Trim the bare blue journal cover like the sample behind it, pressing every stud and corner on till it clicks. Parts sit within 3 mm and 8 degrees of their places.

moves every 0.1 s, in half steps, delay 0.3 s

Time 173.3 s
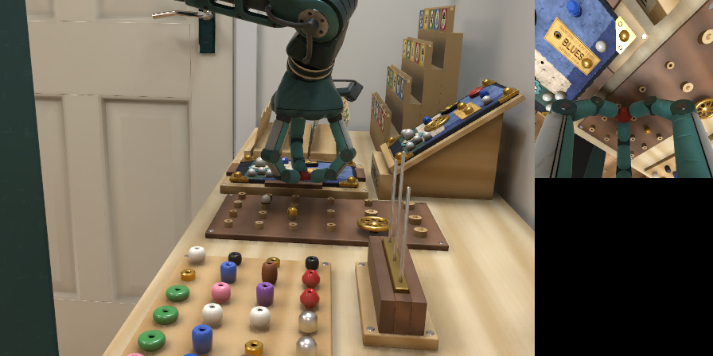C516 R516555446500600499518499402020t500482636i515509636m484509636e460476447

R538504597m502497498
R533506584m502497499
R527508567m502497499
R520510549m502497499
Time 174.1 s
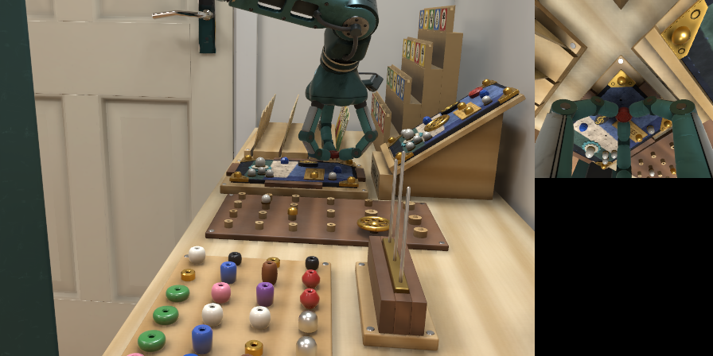C516 R529557480500600499517499401019t500482636i515509636m484509636e471475450

Ri498498499m502497499
Ri498498499m502497499
Ri498498498m502497498
Ri498498498m502497498
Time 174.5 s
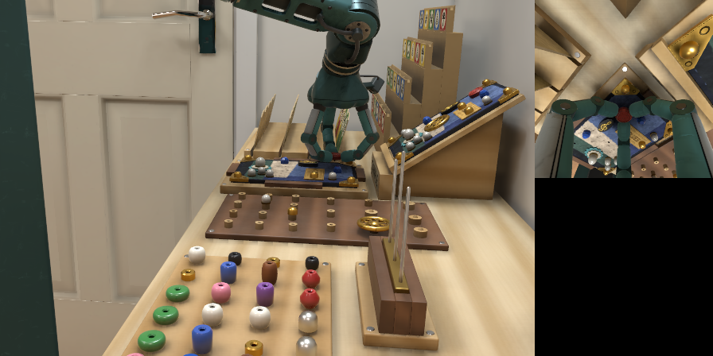C516 R530558482500600500517500401019t500482636i515509636m484509636e473475451

Ri499498499m502497498
Ri499498499m502497498
Ri499498499m502497498
Ri499498499m502497498
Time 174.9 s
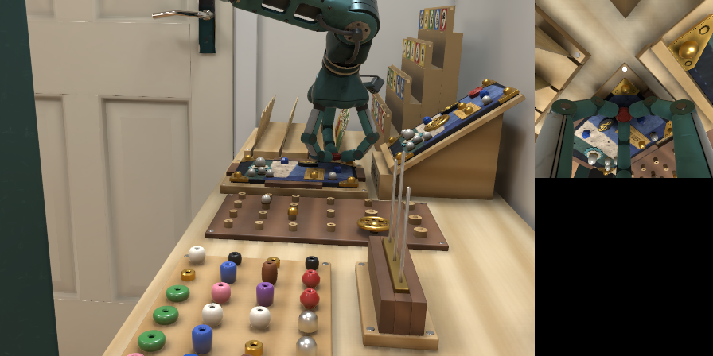C516 R529558482500600500517500401019t500482636i515509636m484509636e473475451

R500504500i499498499m502497498
R501510499i499498499m502497499
R501510499i499498499m502497499
R501508501i499498499m502497499
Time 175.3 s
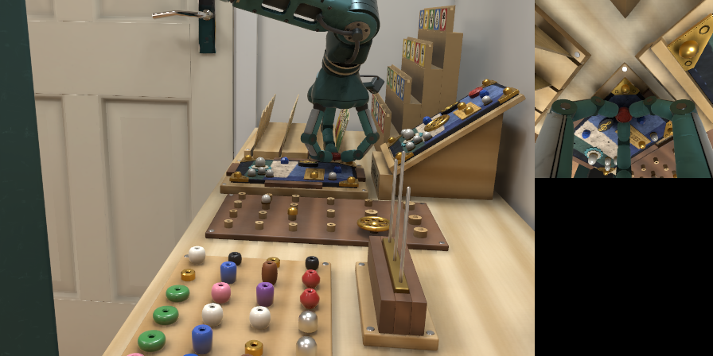C516 R529558482500600500517500401019t500482636i515509636m484509636e473475451

R500506500i499498499m502497498
R500506500i499498499m502497498
Ri499498499m502497498
Ri499498499m502497498
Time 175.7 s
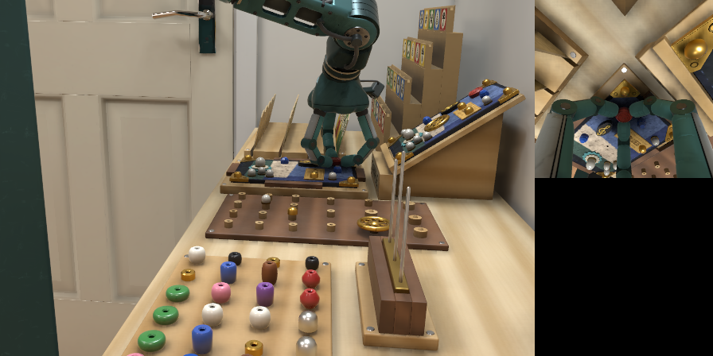C516 R530560482500600500517500401019t500482636i515509636m484509636e474474451

Ri499498499m502497498
Ri499498499m502497498
Ri499498499m502497499
Ri499498499m502497499
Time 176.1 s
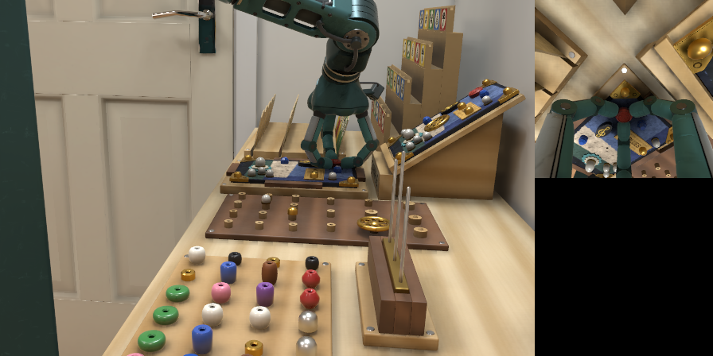C516 R530561482500600500517500401019t500482636i515509636m484509636e475474451

Ri499498499m502497499
Ri499498499m502497498
Ri499498499m502498498
Rt500501500i500499500m501499500
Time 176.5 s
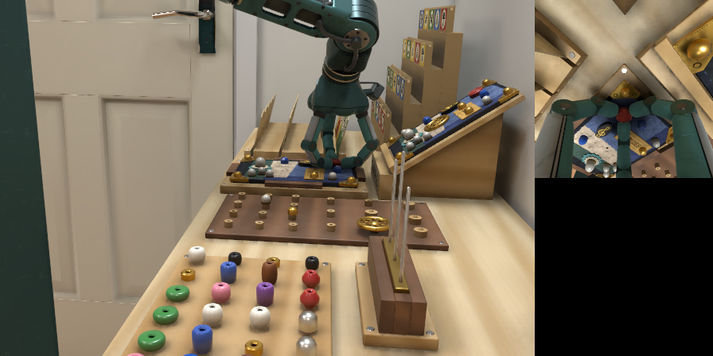C516 R530561482500600500517500401019t500482636i515509636m484509636e475474451

Rt500499500i501500500m499500500
Rt500498500i501501500m499501500
Rt500498500i502501500m498501500
Rt500498500
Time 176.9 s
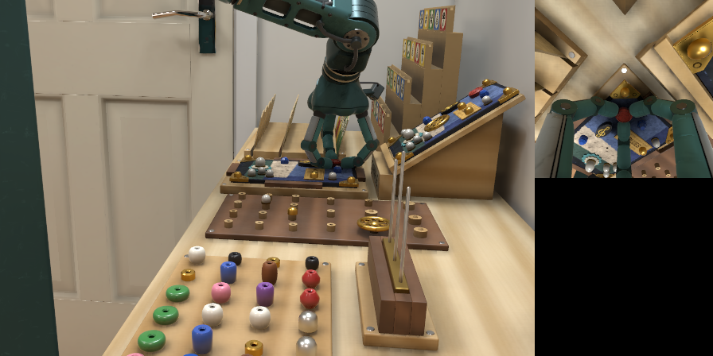C516 R530561482500600500517500401020t500482636i516509636m484509636e475474451

hold
Rt500499500
hold
R500494500i501500500
R500488500
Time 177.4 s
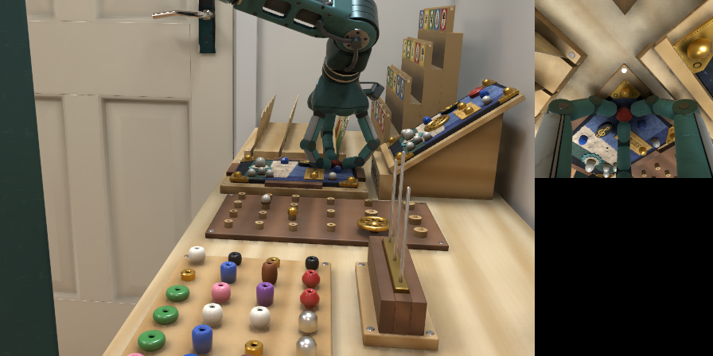C516 R530561482500600500517500401025t500479636i518510636m482510637e475474451

R500488500
R500488500
hold
hold
hold
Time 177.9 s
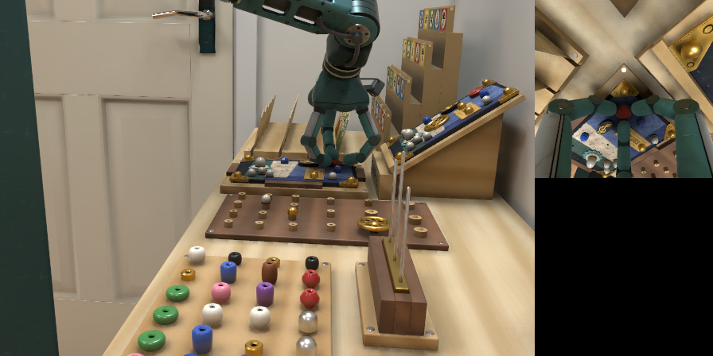C516 R530559482500600500517500401025t500479636i518510636m482510637e474475451

Rt500505500i496498500m504497500
hold
Rt500504500i496498500m505497500
Rt500504500i496497500m505497500
Ri496497500m505497500
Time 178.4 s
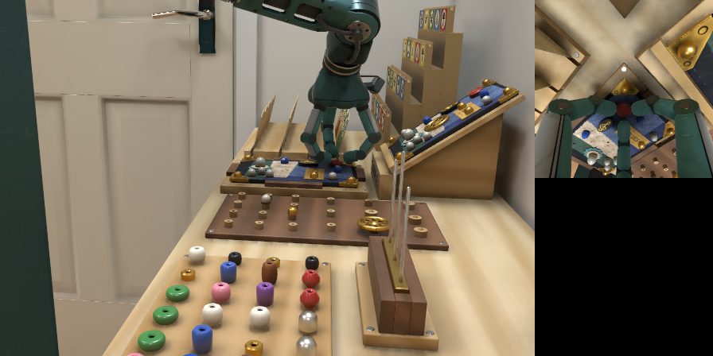C516 R530558482500600500517500401024t500480636i518510636m483510637e473475451

Rt500504500i496497500m505497500
Rt500504500i496497500m505497500
Rt500504500i496497500m505497500
Rt500504501i495497500m505497500
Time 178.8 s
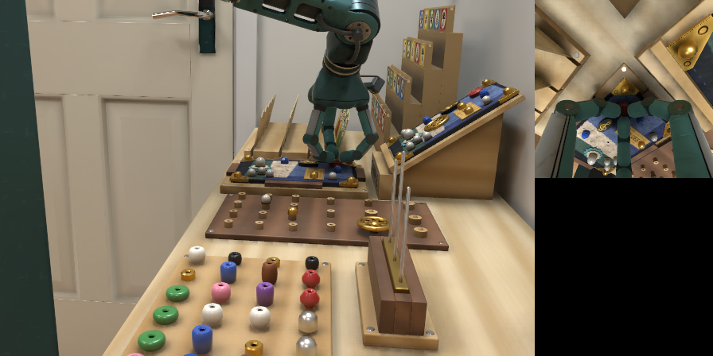C516 R530558482500600500517500401011t500486636i512507637m489506637e473475451

Rt500504500i495497499m503498499
R500502500i498499499m502499499
R499506499t500503498i496498497m505497496
R499510499
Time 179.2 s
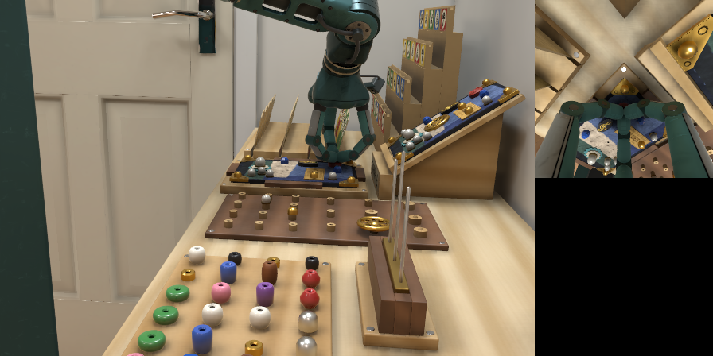C516 R530558482500600500517500401001t500491637i508505637m494504638e473475451

R499514499
R497520500t500507495i490494492m511494492
R496526499t500517486i478487478m523487477
R496526499t500524477i471483463m530483462
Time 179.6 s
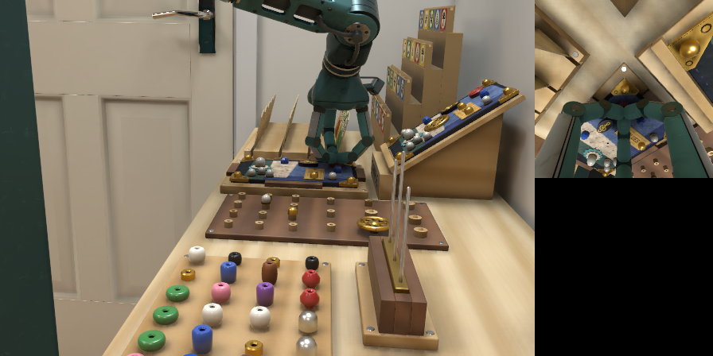C516 R530559482500600500517500401000t500492637i507504637m494504637e474474451

Rt500524477i470483462m531482460
R497524500m531482461
hold
hold
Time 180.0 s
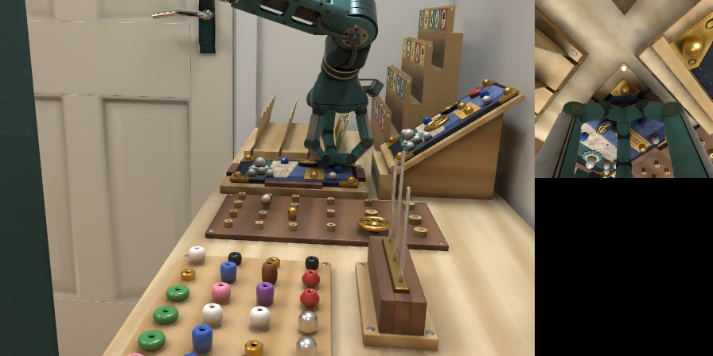C516 R529559481501600500517500401000t500494634i506504635m494503635e474474451

R499504501
R501486501499498501500t500523478i470483463m531482462
R500480494500486503500t500516484i477487474m524486473
R495478482501470501500t500501495i494496491m506496491
R488482464501450499500t500489501i508504500m492505500
R483486448500438500500t500489502i509505501m490506501
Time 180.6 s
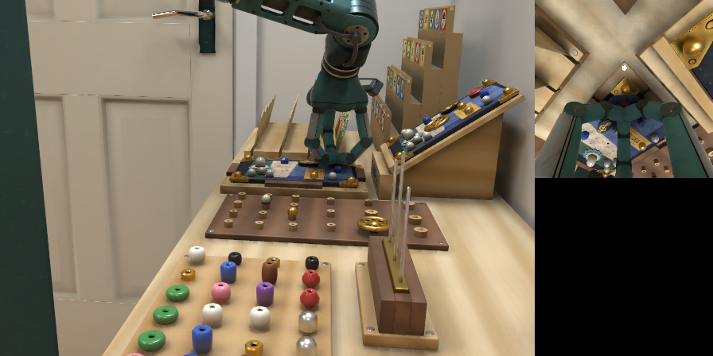C516 R529558482500600500517500402000t500494636i506503636m495503636e473475451

R480488437500432500500t500491503
R479492427499430499500
R474494420497432497500t500499500
R470496413496434493500
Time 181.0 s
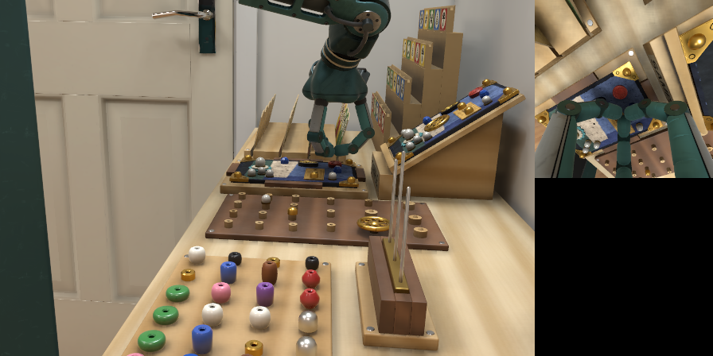C516 R527555475500600500548500413010t500486636i511506635m489506635e474474450

R468498412493436485500
R470500413491436478500
R471502417488434483500
R473502421487432493500
